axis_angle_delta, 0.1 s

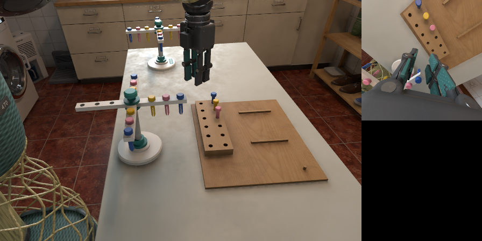R 727 52 223, 0 -1 -100, 59 -81 1, 30. Base. Camera 624 -602 573, 6 78 -62, 99 -10 -2

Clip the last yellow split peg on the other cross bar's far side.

position: 1.1 1.1 -1.0; rotation: 0.04 -0.03 1.00 9.5
base: 0.0 0.0 0.0
